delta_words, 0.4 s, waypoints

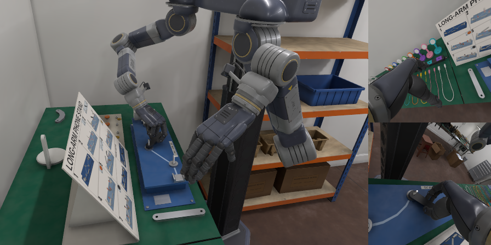R -78 545 890, 1 100 0, 92 -1 -39, 19, tips 16 30 124, 24 65 125, 6 65 125, -10 43 56, -22 42 51. L 76 334 452, 0 100 0, 87 0 50, 96, tips 15 12 123, 21 -106 124, 4 -106 125, -13 -107 122, -28 -104 102. Base. Camera 613, 3 47 88, 100 -6 0

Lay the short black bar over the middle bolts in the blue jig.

R down 1 open 8t500496500i500505500m500504500r500500500l500500500 L right 0 B500500500
